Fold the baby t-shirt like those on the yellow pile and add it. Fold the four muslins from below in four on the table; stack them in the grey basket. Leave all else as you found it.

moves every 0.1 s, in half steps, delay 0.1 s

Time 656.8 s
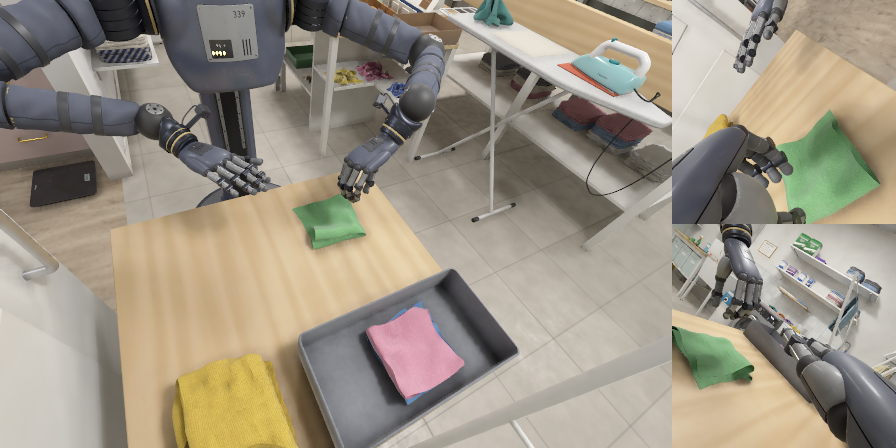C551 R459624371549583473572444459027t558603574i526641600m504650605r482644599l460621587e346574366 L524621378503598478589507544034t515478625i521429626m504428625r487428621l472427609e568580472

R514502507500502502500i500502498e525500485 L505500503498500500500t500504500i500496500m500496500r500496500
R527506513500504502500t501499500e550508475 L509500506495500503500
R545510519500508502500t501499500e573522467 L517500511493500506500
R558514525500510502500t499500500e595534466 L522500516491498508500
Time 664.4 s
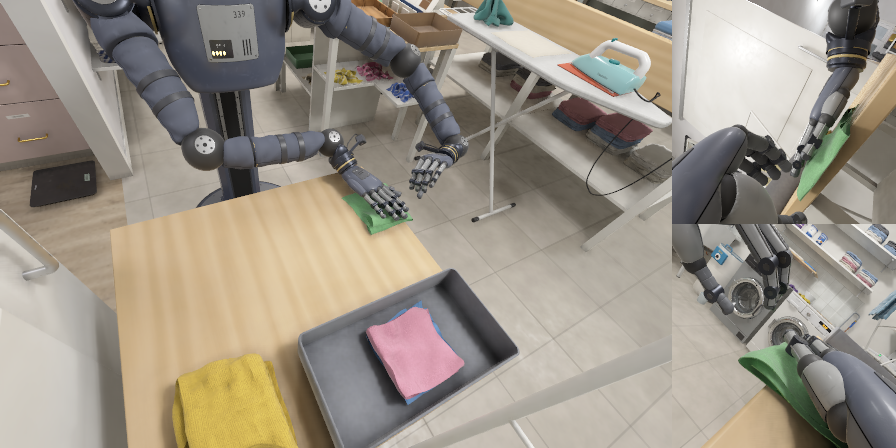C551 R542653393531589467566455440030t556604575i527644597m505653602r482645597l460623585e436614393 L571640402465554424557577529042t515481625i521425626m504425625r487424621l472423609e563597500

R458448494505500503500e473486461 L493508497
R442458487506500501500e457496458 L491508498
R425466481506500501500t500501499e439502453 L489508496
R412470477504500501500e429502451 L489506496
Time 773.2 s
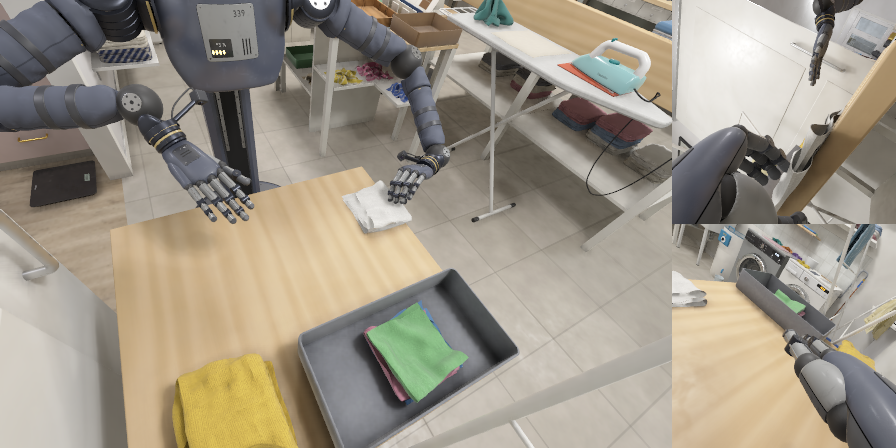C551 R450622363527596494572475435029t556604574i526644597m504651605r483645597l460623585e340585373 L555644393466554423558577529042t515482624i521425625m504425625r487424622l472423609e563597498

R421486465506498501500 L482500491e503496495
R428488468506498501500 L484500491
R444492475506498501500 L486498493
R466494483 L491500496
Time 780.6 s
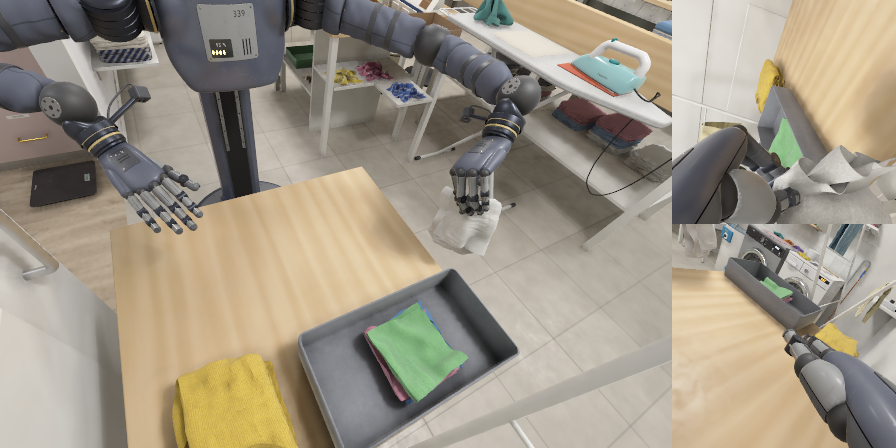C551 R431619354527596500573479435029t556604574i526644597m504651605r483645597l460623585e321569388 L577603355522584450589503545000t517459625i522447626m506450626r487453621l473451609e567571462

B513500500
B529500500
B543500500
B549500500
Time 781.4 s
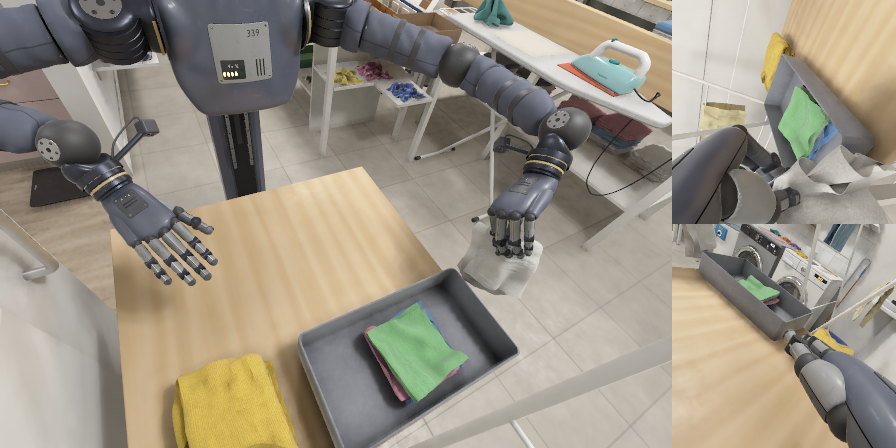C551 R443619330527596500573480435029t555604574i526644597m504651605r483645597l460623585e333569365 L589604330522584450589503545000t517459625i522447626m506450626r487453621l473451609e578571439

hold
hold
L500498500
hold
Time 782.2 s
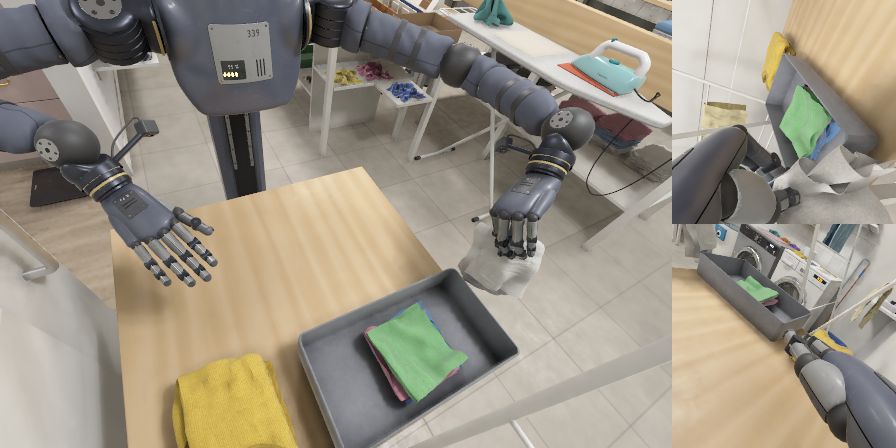C551 R443619330527596500573479435029t556604574i526644597m504651605r483645597l460623585e334569363 L589603331522584450589503545000t517459625i522447626m506450626r487453621l473451609e579571437

hold
hold
L509502492502500500500
L520506479504500501500
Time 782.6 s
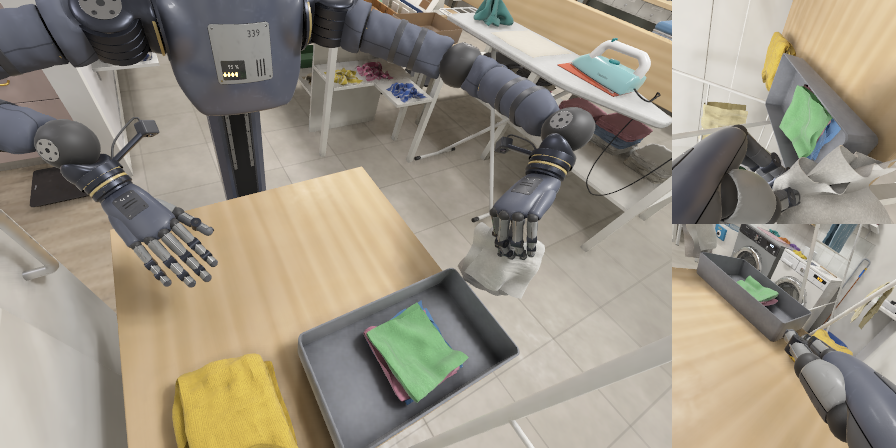C551 R443619330527596500573479435029t556604574i526644597m504651605r483645597l460623585e334569363 L589603330522584450589503545000t517459625i522447626m506450626r487453621l473451609e579571437

L528512466506500501500
L528518456506500501500
L519524451506502499500
L504524452505500497500
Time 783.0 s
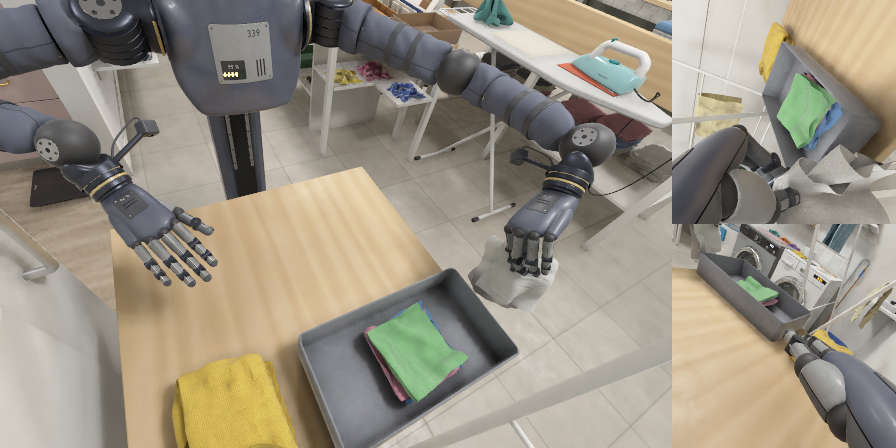C551 R443619330527596500573479435029t556604574i526644597m504651605r483645597l460623585e334569363 L594607323521586454589502545000t517459625i522447626m506450626r487453621l473451609e574570425

L484522460503500495500
L467518470503500493500
L456516476503500493500
L448512476503500495500
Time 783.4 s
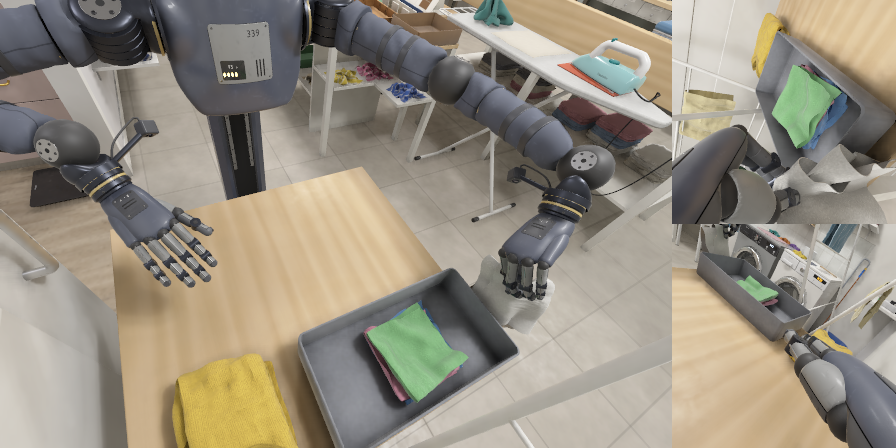C551 R443619330527596500573479435029t556604574i526644597m504651605r483645597l460623585e334569363 L590611315524587456590498544000t517459625i522447627m506450626r487453621l473451609e567569414

L443508473503500495500
L443502471503500493500
L445496472501500494500
L446492476501500496500
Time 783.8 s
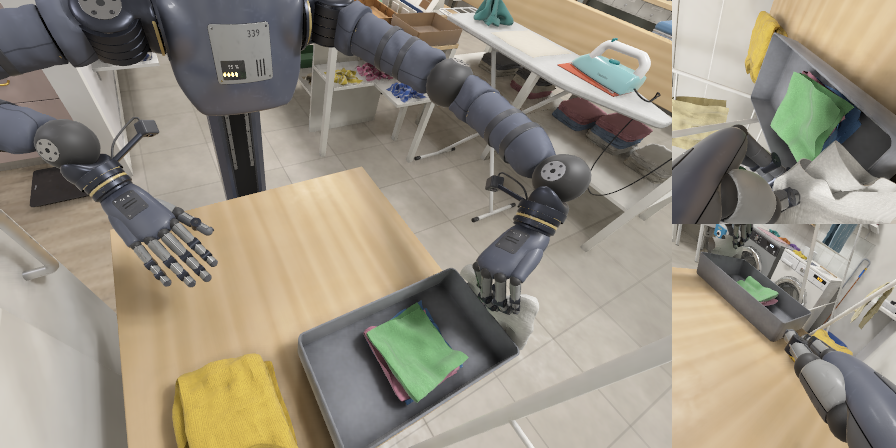C551 R443619330527596500573479435029t556604574i526644597m504651605r483645597l460623585e334569363 L579613309527586458589493544000t517459625i522447627m506450626r487453621l473451609e566570412

L446492476503500495500
L446494474503500493500
L445496472503500493500
L448498474503500493500
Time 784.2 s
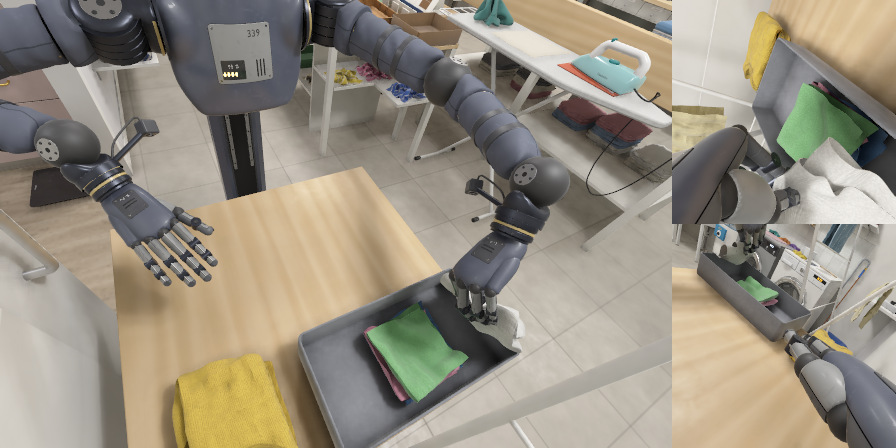C551 R443619330527596500573479435029t556604574i526644597m504651605r483645597l460623585e334569363 L567611303531586459589489544000t517459625i522447627m506450626r487453621l473451609e564568409

L459500480503500495500
L473500487501500496500
L487500495
hold
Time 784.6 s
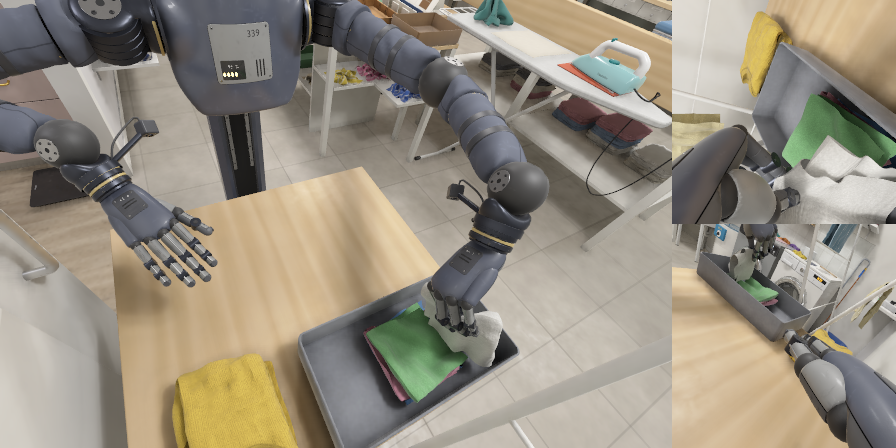C551 R443619330527596500573479435029t556604574i526644597m504652605r483645597l460623585e334569363 L559611299534585461589485544000t517459625i522447627m506450626r487453621l473451609e560567404

hold
hold
hold
hold
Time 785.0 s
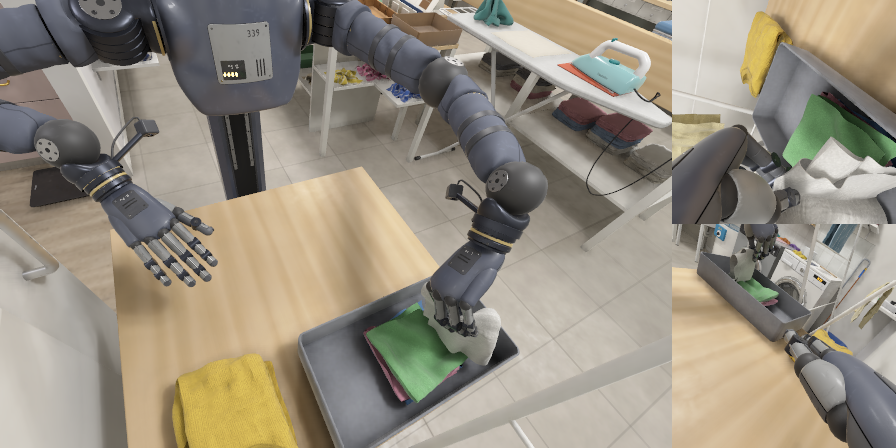C551 R443619330527596500573479435029t556604574i526644597m504652605r483645597l460623585e334569363 L559611299534585461589485544000t517459625i522447627m506450626r487453621l473451609e560567404

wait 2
L493502495502500498500
L484504491
L473508487503500495500
L469514486505500493500
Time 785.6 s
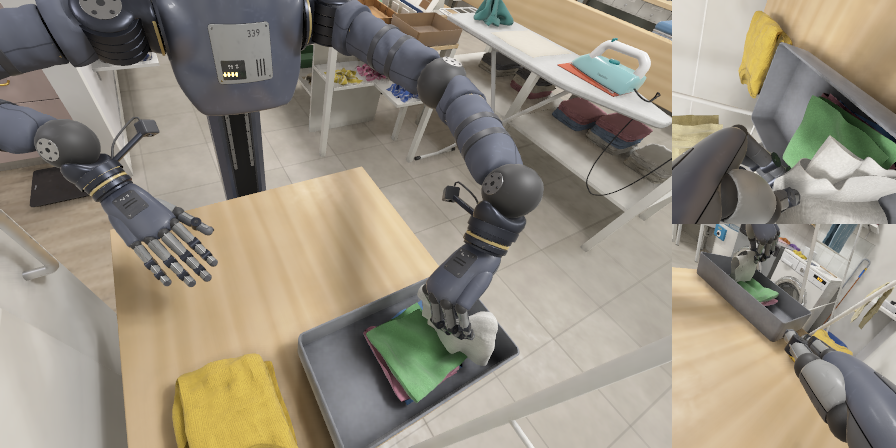C551 R443619330527596500573479435029t556604574i526644597m504652605r483645597l460623585e334569363 L557612298535585462588483544000t517459625i522447627m506450626r487453621l473451609e559567403

L469520486505500493500
L473524487503500493500
L475528489503500493500
L475530489503500493500
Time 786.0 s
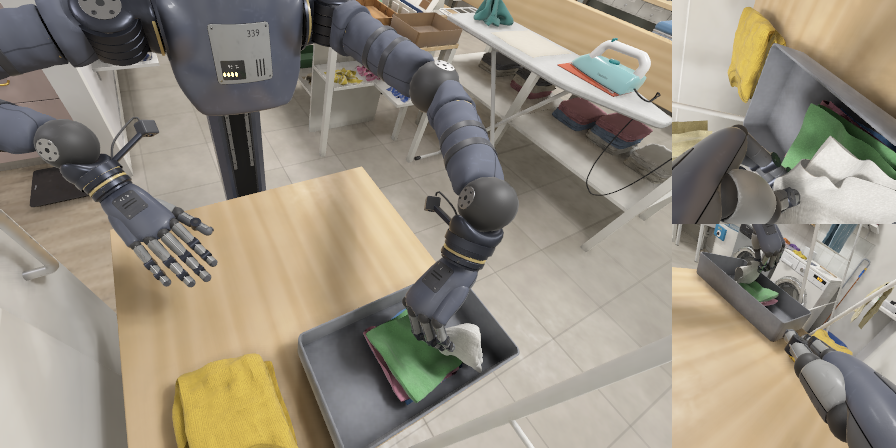C551 R443619330527596500573479435029t556604574i526644597m504652604r483645597l460623585e334569363 L551617295540585464587477543000t517459625i522447627m506450626r487453621l473451609e554567399

L477530488502500491500
L480530492504500491500
L484524493503500493500
L491518496503500495500
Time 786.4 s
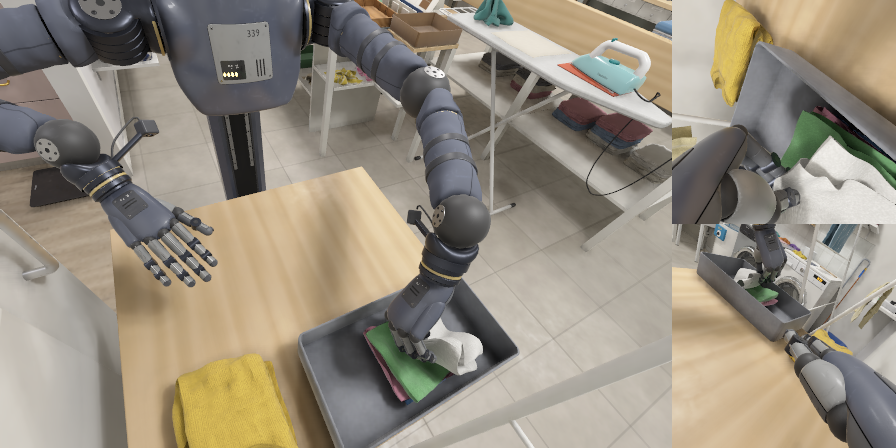C551 R443619330527596500573479435029t556604574i526644597m504652604r483645597l460623585e334569363 L547623293545583467586471543000t517459625i522447627m506450626r487453621l473451609e549569396

L498510498
hold
hold
L494500499500500498500
L489502496499500496500
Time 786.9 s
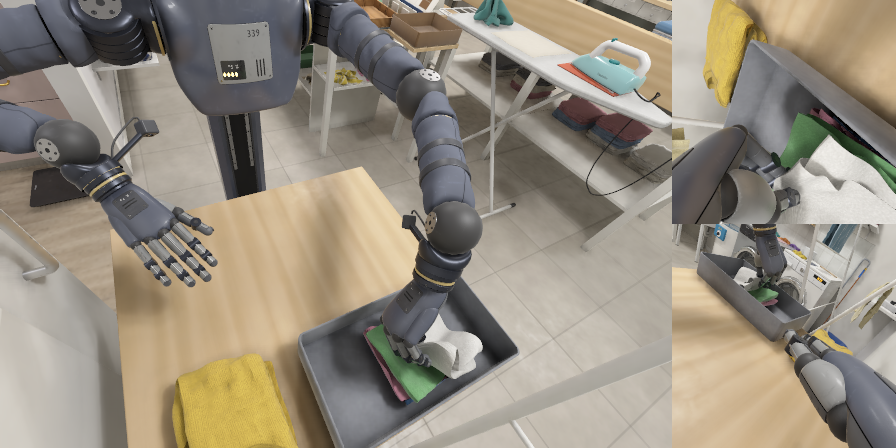C551 R443619330527596500573479435029t556604574i526644597m504652604r483645597l460623585e334569363 L546625293546583467585469542000t517459625i522447627m506450626r487453621l473451609e547570394

L487502495501500496500
L489502494501502496500
L491502494501502494500
L491502496501500494500
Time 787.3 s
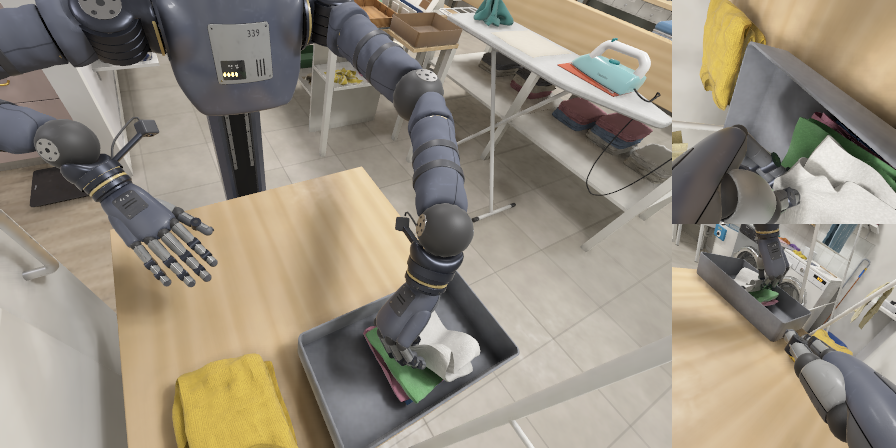C551 R443619330527596500573479435029t556604574i526644597m504652604r483645597l460623585e334569363 L544625292548581468584467542000t517459625i522447627m506450626r487453621l473451609e545570393

L489502496501500496500
Rm500502498 L489502496501500496500
L493500497
Rm500502497
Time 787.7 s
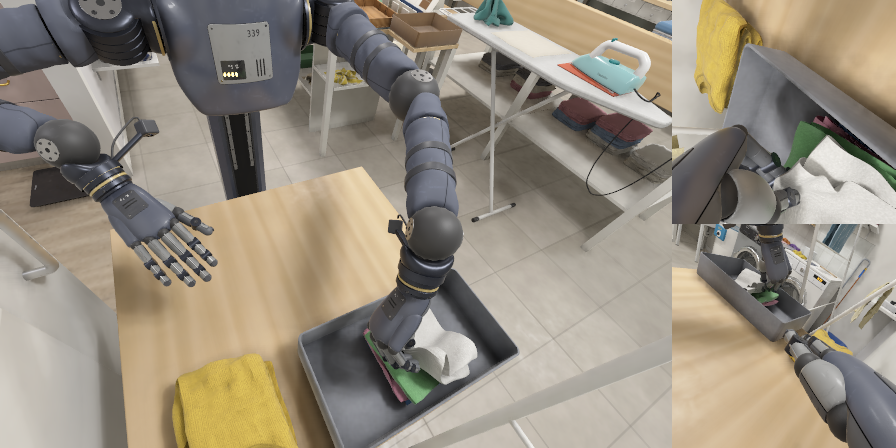C551 R443619330527596500573479435029t556604574i526644597m504652604r483645597l460623585e334569363 L542626291551580468583463541000t517459625i522447627m506450626r487453621l473451609e543569391

Rm500502497
Rm500500499
Rm500499501 Lt504459476
L498500498498500502500t502471485i497518492m499506495r500494501l498495501
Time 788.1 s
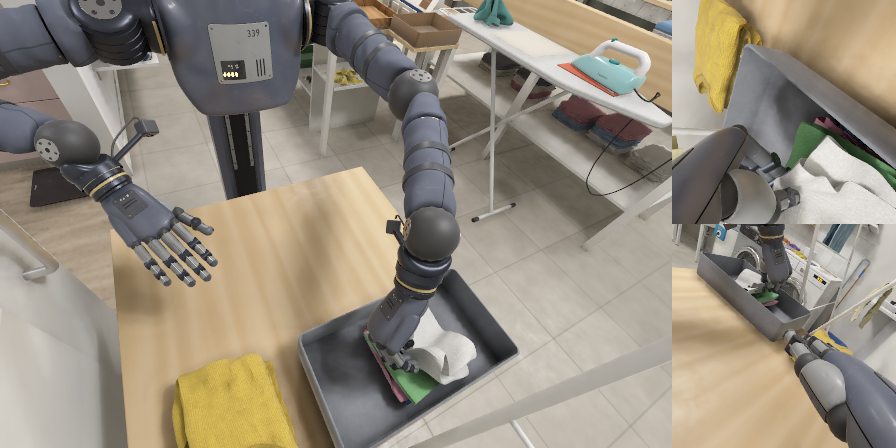C551 R443619330527596500573479435030t556604574i526644597m504654601r483645597l460623585e334569363 L541626291552579468583463541000t517459625i522447627m506450626r487453621l473451609e543569391

L493500497497500505500t500496496i499499498m498491499r500489501l498486501
L493500497497500507500t498515500i499486500m499486500r499481501l500480500
L493500497497500507500t498519501i496484499m500486499r501487500
L493500495497500507500t499519502i498485499m500488500r501491499
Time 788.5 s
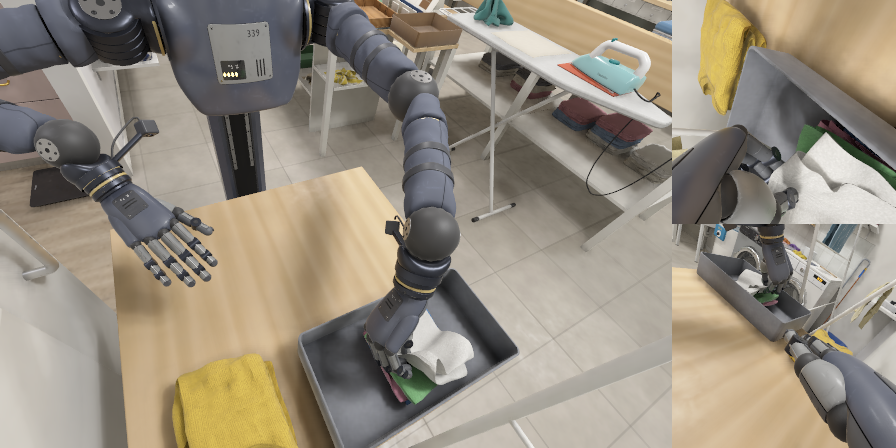C551 R443619330527596500573479435030t556604574i526644597m504653602r483645597l460623585e334569363 L540626290549580467584466542003t516460623i523443626m504442625r487442622l471438610e543570391

L491500496497500507500t500508500i499494499m500494500r501494499l501496499
L491500498497500507500t500501500i500499500
L493498497497500505500
L493498497497500505500i500501500
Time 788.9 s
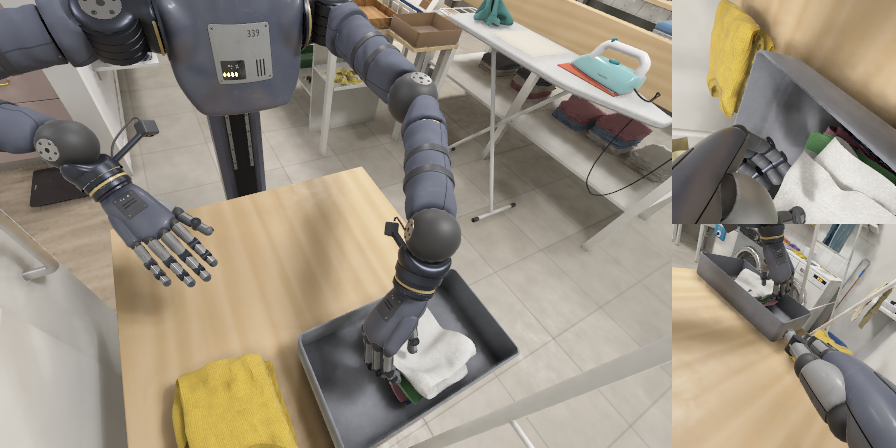C551 R443619330527596500573479435030t556604574i526644597m504653602r483645597l460623585e334569363 L538626289545582465586471543032t515477624i521429625m504431625r488431621l473429609e543571391

L493500495497500507500i500501500
L493500497497500507500
L493500497497500507500
L493500497497500505500
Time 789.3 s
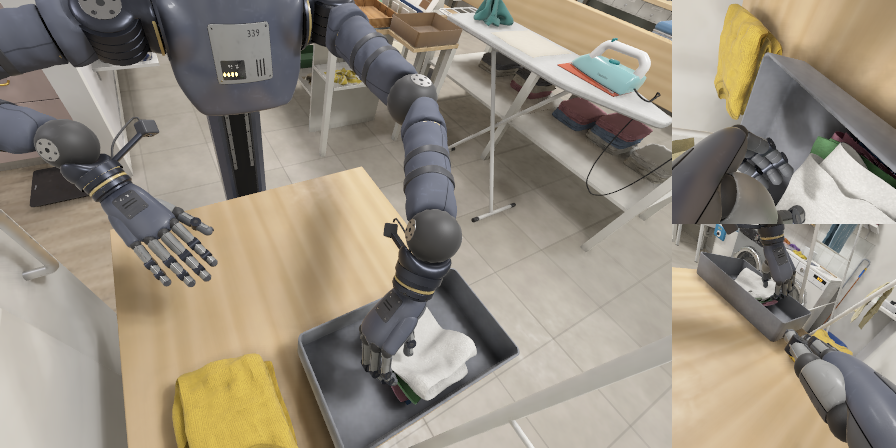C551 R443619330527596500573479435030t556604574i526644597m504653602r483645597l460623585e334569363 L537626288542583464587475543030t515476625i521431625m504431625r488430621l473428609e543571392

L493496495497500505500
L489480496495498507500
L487464499496494509500
L492452502498488511500
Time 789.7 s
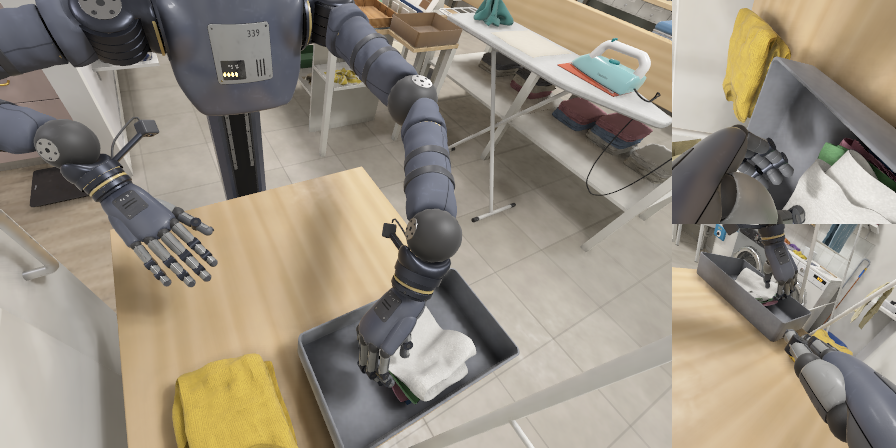C551 R443619330527596500573479435030t556604574i526644597m504653602r483645597l460623585e334569363 L535624287538584462587480544030t515476625i521431625m504431625r488430621l473428609e544572392

L497450505500480512500
L504454511506472511500
L513460516510470510500
L519466521510468510500
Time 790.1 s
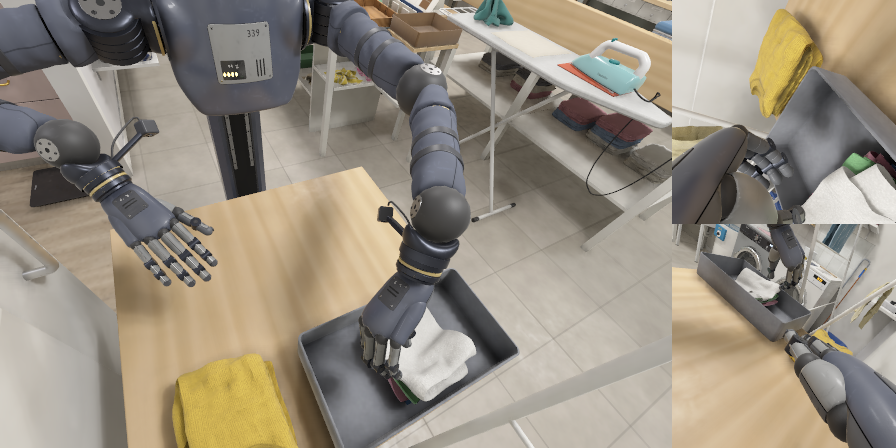C551 R443619330527596500573479435030t556604574i526644597m504653602r483645597l460623585e334569363 L534614289537587468582486556030t515476625i521431625m504431625r488430621l473428609e547566394

L524472526510468510500
L526476527510468508500
L522480528512468508500
L520482529510466510500
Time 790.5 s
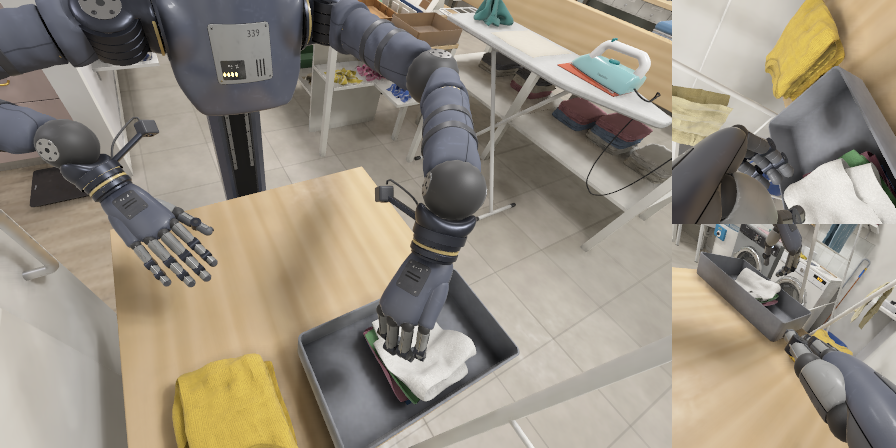C551 R443619330527596500573479435030t556604574i526644597m504653602r483645597l460623585e334569363 L539608294536592483567487573030t515476625i521431625m504431625r488430621l473428609e551561396

L517486525508470511500
L513492516506482507500
hold
L500500500500498500500
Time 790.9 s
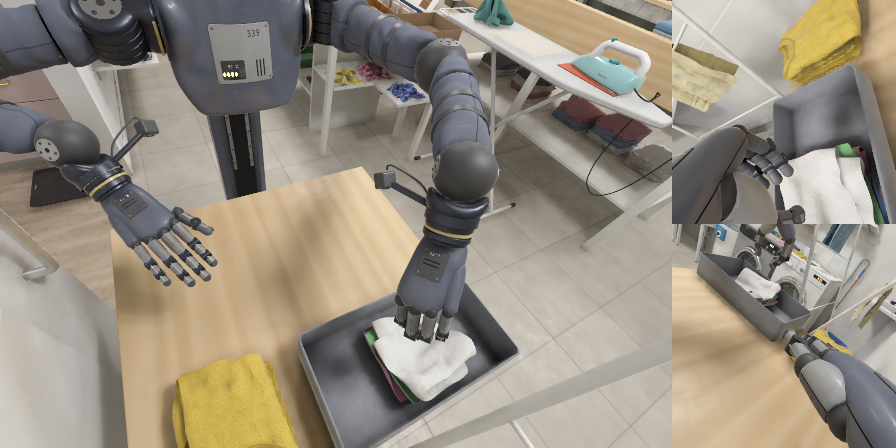C551 R443619330527596500573479435030t556604574i526644597m504653602r483645597l460623585e334569363 L542605300532595496552486584030t515476625i521431625m504431625r488430621l473428609e554557399

L498500500
hold
Li500499500
Lt515494500i500489501m500495501r500499501
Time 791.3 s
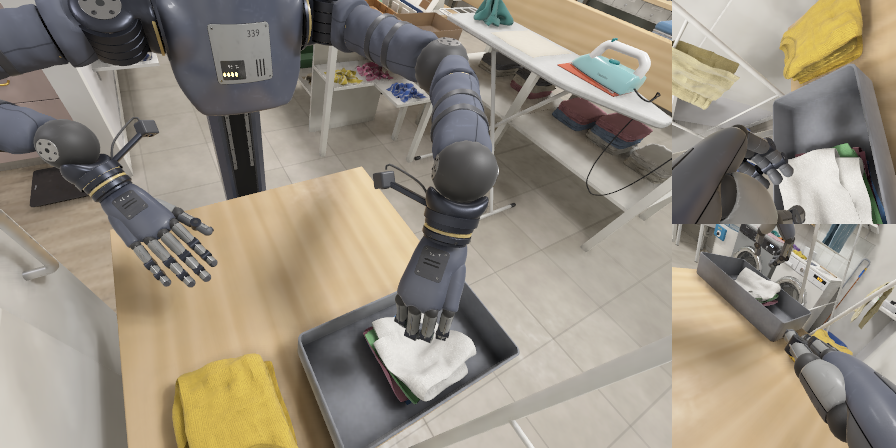C551 R443619330527596500573479435030t556604574i526644597m504653602r483645597l460623585e334569363 L542605300532595496551486585030t515476625i521431625m504431625r488430621l473428609e554557399

Lt539476492i502464497m499474504r499486503l498496500
Lt549456477i504440482m499443496r497461499l495486499
Lt535443462i505444474m500430480r496446489l491468491
Lt502442456i504465476m501452479r496443474l490459481
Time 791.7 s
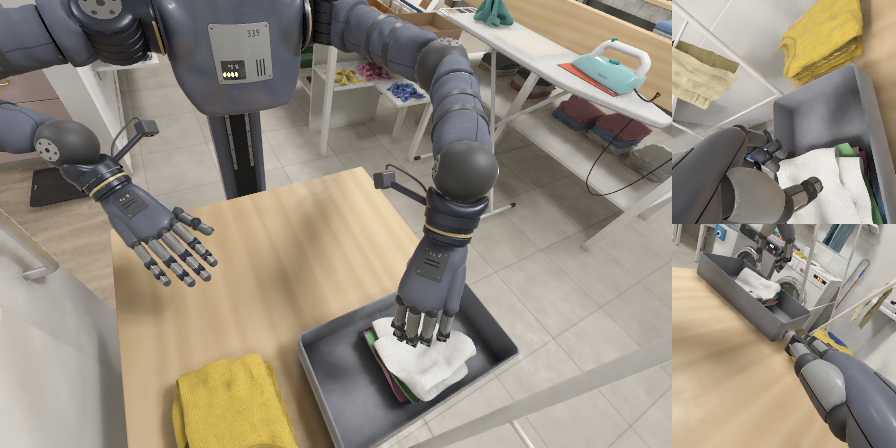C551 R443619330527596500573479435030t556604574i526644597m504653602r483645597l460623585e334569363 L542605300532595496551486585042t554454617i523393622m503401630r487413624l471423609e554557399

Lt490463471i502486487m501479485l494470483
Lt490485488i501494494m501492492
Lt492496499m500493493r500496495l499493493
L502502500500500502500t495498500i500499499r500499498l499495494
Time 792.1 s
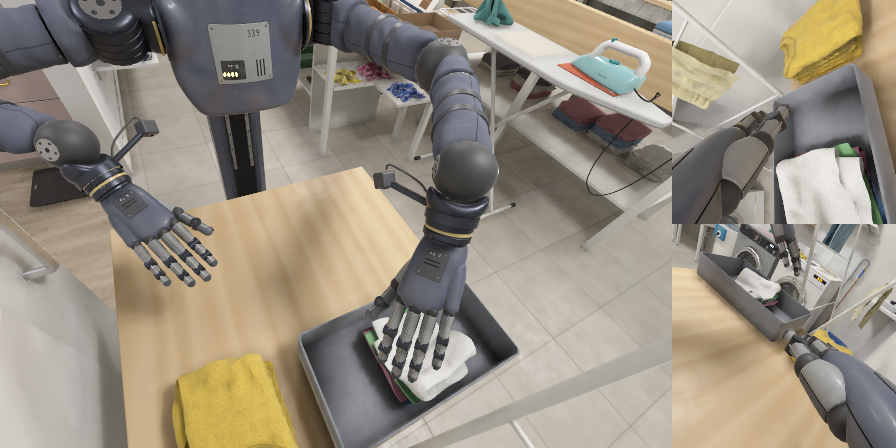C551 R443619330527596500573479435030t556604574i526644597m504653602r483645597l460623585e334569363 L542605300532595496551486585029t561398575i527357598m504352607r483356599l462382591e554557399

L506510501497500507500
L510522500494502511500m500499499
L518534500490502518500
L523544501487502525500
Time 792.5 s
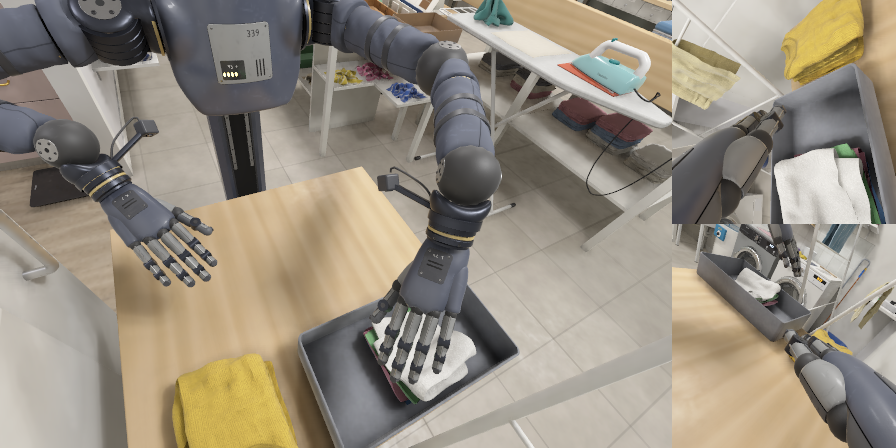C551 R443619330527596500573479435030t556604574i526644597m504653602r483645597l460623585e334569363 L543608300528596494552490585030t556397575i527356597m504347602r483355597l461378585e555560400

L527550503487502527500
L527550501488502529500
L525550501486502529500
L527550501485502528500
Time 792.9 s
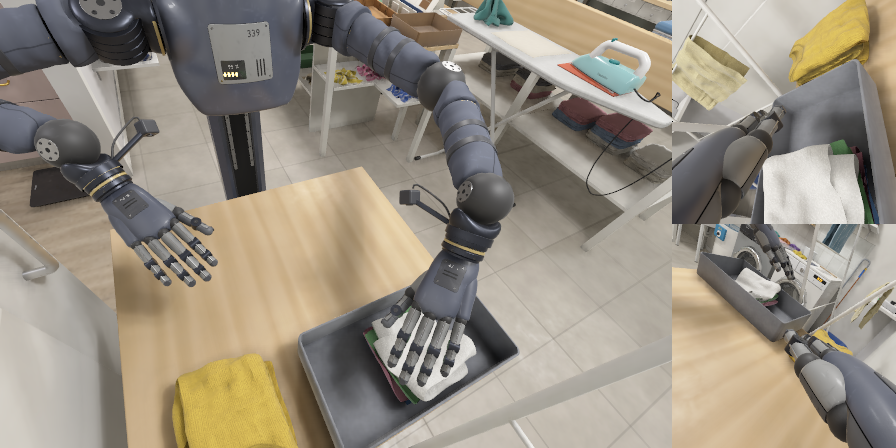C551 R443619330527596500573479435030t556604574i526644597m504653602r483645597l460623585e334569363 L547618300509598484554509584030t556396575i527356597m504346602r483355597l460377585e560571405

L527552501487500527500
L525550501487500525500
L518540500490502520500
L514530499493502514500
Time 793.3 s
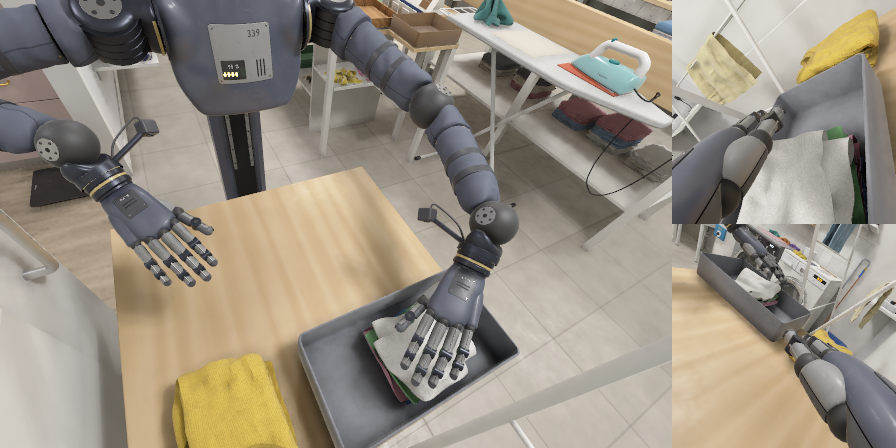C551 R443619330527596500573479435030t556604574i526644597m504653602r483645597l460623585e334569363 L552629299489596474551528582030t556396575i527356597m504346602r483355597l460377585e559583407

L506530501495500507500
L500536502
L500540500
L500538500
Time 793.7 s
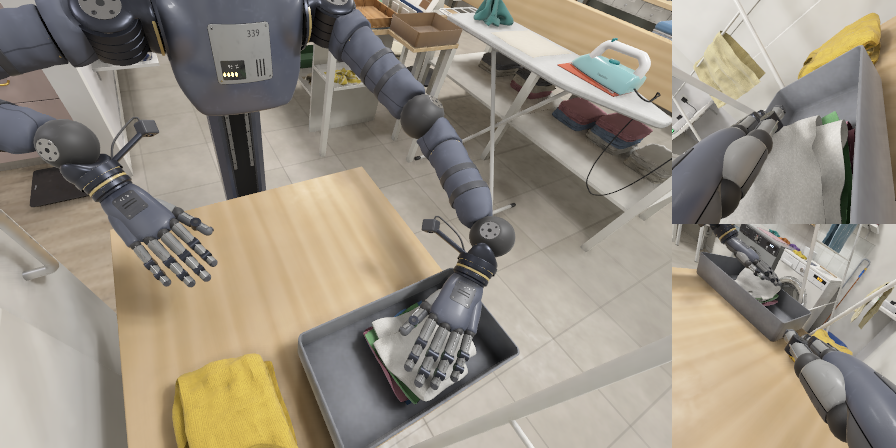C551 R443619330527596500573479435030t556604574i526644597m504653602r483645597l460623585e334569363 L554636299482594471549534580030t556396575i527356597m504346602r483355597l460377585e556588406

L498524500
L500508500
hold
hold
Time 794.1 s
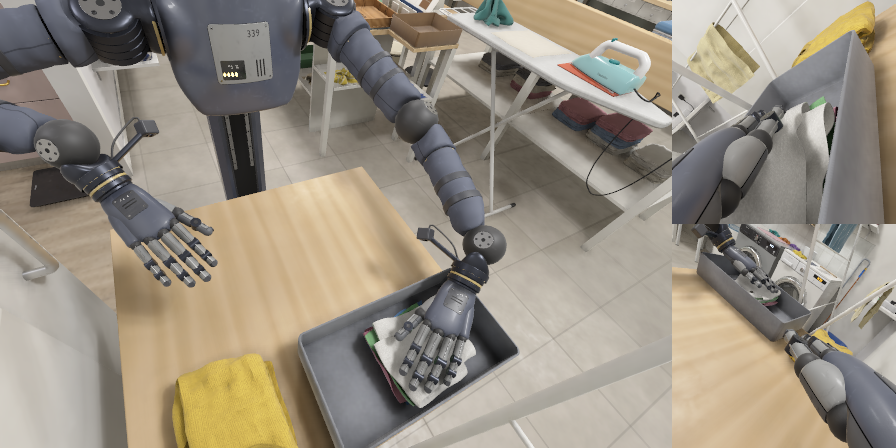C551 R443619330527596500573479435030t556604574i526644597m504653602r483645597l460623585e334569363 L554641299482594471549534580030t556396575i527356597m504346602r483355597l460377585e554590405

hold
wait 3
L500506500
L500512500
L500516500
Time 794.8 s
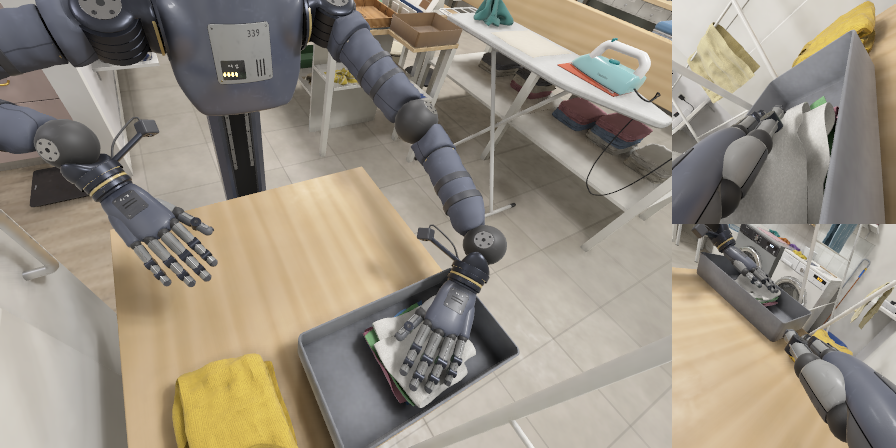C551 R443619330527596500573479435030t556604574i526644597m504653602r483645597l460623585e334569363 L554641299482594471549534580030t556396575i527356597m504346602r483355597l460377585e553590405

L500516500
L500516502
L500514502
L500510500
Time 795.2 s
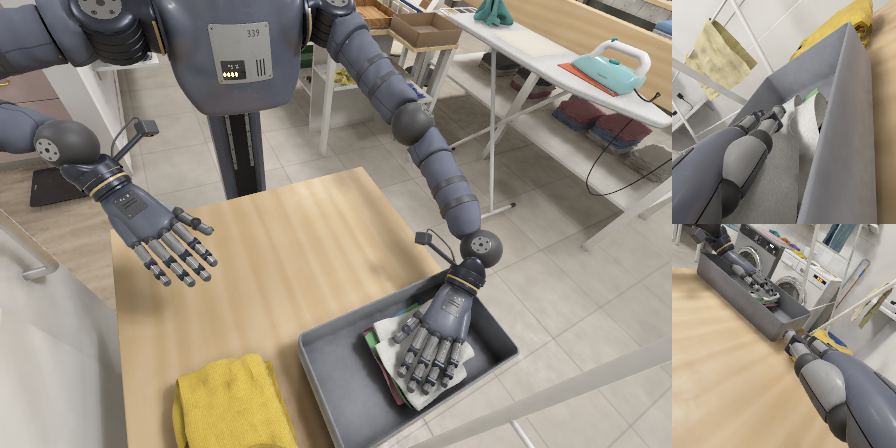C551 R443619330527596500573479435030t556604574i526644597m504653602r483645597l460623585e334569363 L554645299482594471549534580030t556396575i527356597m504346602r483355597l460377585e551592403

hold
hold
hold
hold
L500484500
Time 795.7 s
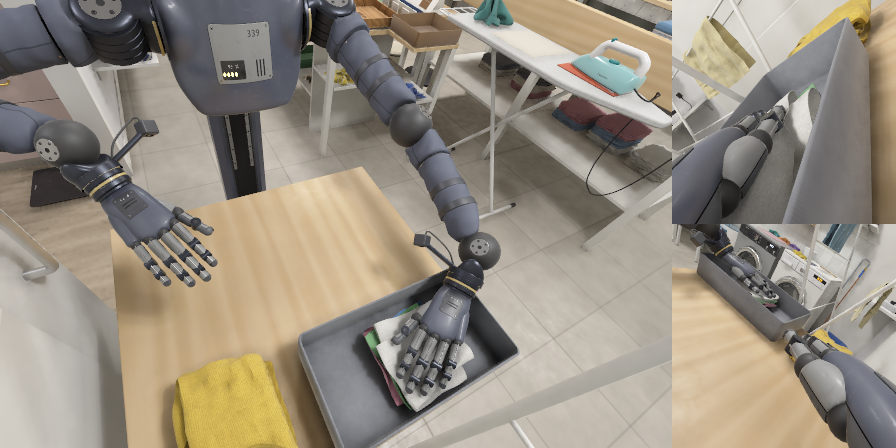C551 R443619330527596500573479435030t556604574i526644597m504653602r483645597l460623585e334569363 L554646299482594471549534580030t556396575i527356597m504346602r483355597l460377585e550592403

L500468500
L500450502502500500500
L500438502505498497500
L497428505511494494500
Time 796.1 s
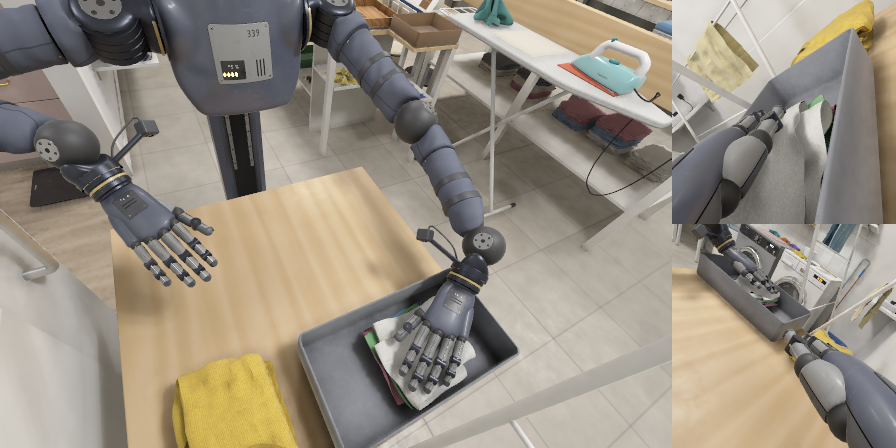C551 R443619330527596500573479435030t556604574i526644597m504653602r483645597l460623585e334569363 L554640299482594471549534580030t556396575i527356597m504346602r483355597l460377585e554590405

L496428509516492490500
L495434517518492490500
L494442522520490490500
L493448528521484492500
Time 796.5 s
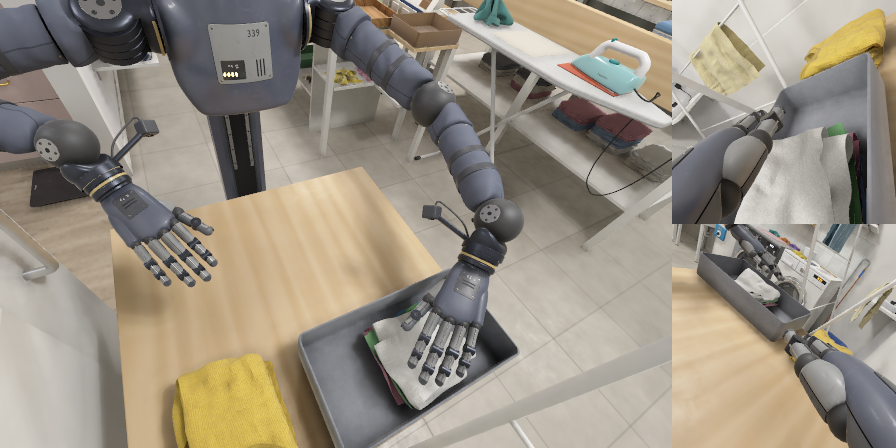C551 R443619330527596500573479435030t556604574i526644597m504653602r483645597l460623585e334569363 L553626302490598481547522586030t556396575i527356597m504346602r483355597l460377585e561579408

L492452532519480494500
L492460540519480494500
L491464545519480494500
L493474536513486495500
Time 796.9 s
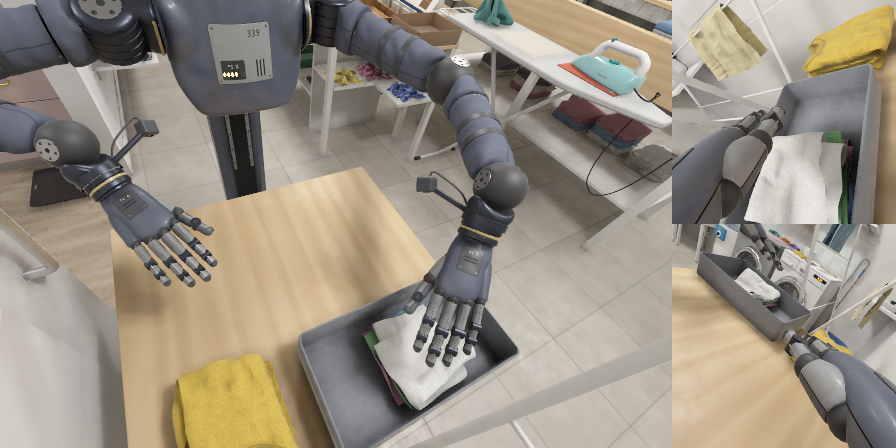C551 R443619330527596500573479435030t556604574i526644597m504653602r483645597l460623585e334569363 L552616309497600494536506593030t556396575i527356597m504346602r483355597l460377585e567568413

L495486526510492498500
L485492517508496498500e501448506
L487492517506496499500e494402501
L498490519506494499500e486392503
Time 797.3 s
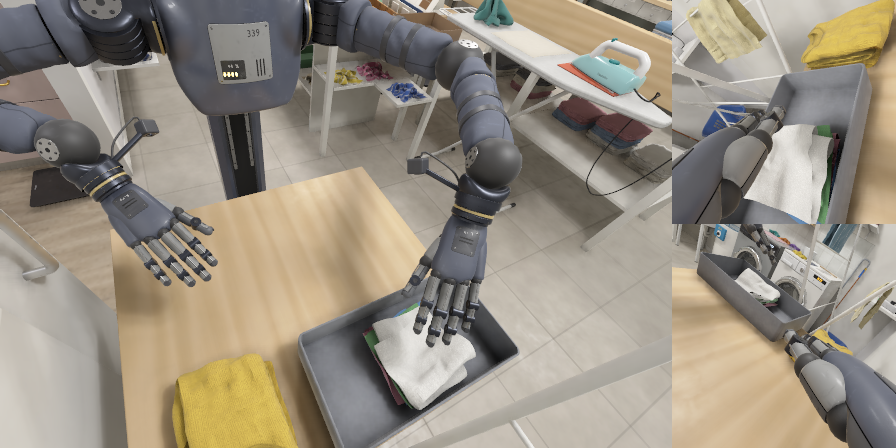C551 R443619330527596500573479435030t556604574i526644597m504653602r483645597l460623585e334569363 L550612316500600503529498596030t556396575i527356597m504346602r483355597l460377585e569560416

L504492522506492499500e482414502
L502492522508492498500e478426501
L499494527507492496500e471424500
L497494525507492496500e471432500
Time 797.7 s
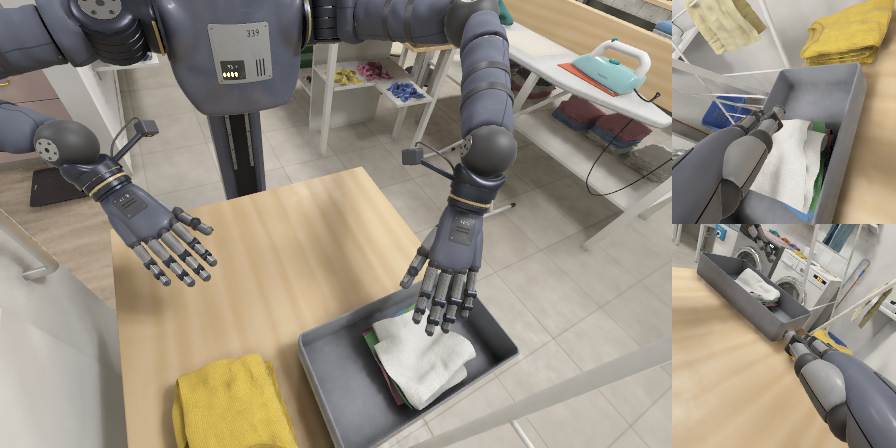C551 R443619330527596500573479435030t556604574i526644597m504653602r483645597l460623585e334570363 L550610320501600507524493597030t556396575i527356597m504346602r483355597l460377585e565540416

Le484466499
hold
L502502502
hold
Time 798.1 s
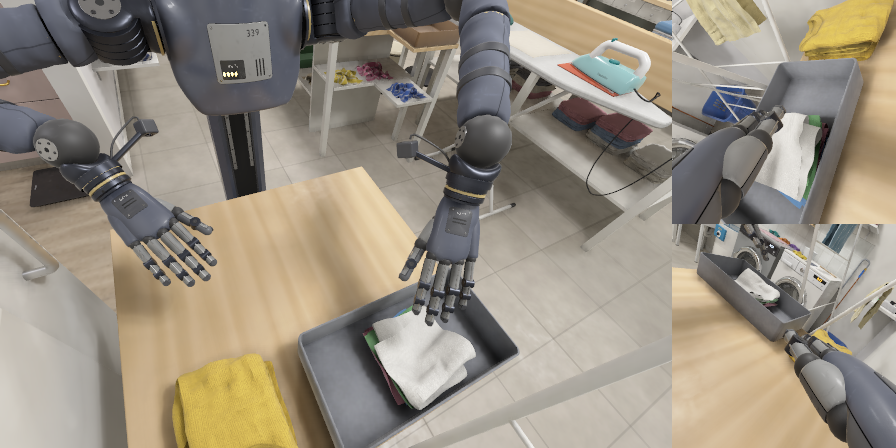C551 R443619330527596500573479435030t556604574i526644597m504653602r483645597l460623585e334569363 L549609323502599510520490597030t556396575i527356597m504346602r483355597l460377585e562531416

L505502497498498500500
L518508486496498501500
L534520477493496504500
L548536468489494506500
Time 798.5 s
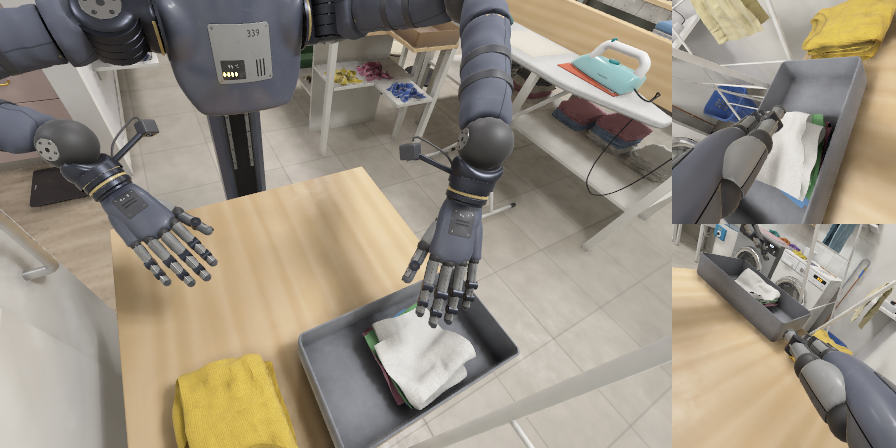C551 R443619330527596500573479435030t556604574i526644597m504653602r483645597l460623585e334569363 L551610322502600509519491598030t556396575i527356597m504346602r483355597l460377585e562533416

L554548464485492507500
L549554470485490505500
L538558476485490505500
L525564481485492505500
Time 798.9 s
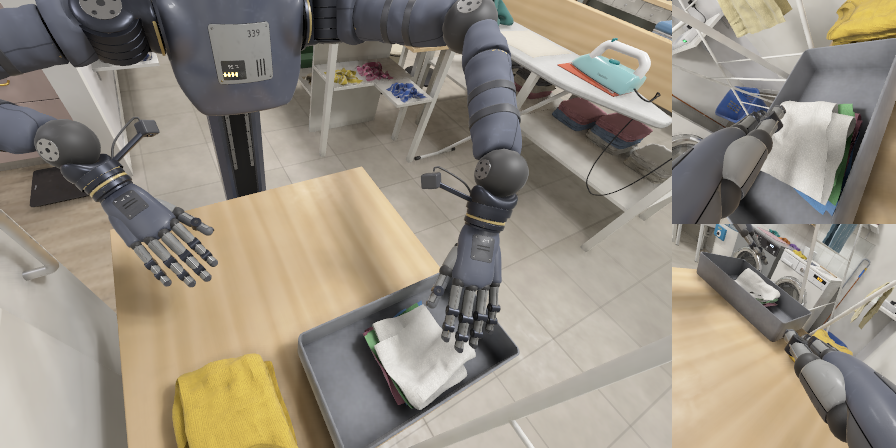C551 R443619330527596500573479435030t556604574i526644597m504653602r483645597l460623585e334569363 L561619315497600500514501599030t556396575i527356597m504346602r483355597l460377585e565545414

L518566488486494503500
L511554494488494502500
L505538497492496502500
L500526498
